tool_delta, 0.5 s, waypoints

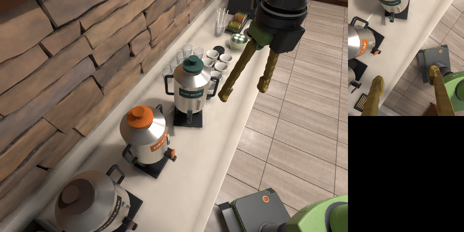R 158 311 274, 0 100 -1, 96 0 27, 86. Camera 875, -1 83 55, 100 1 0

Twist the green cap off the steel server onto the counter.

R621500528499502500494
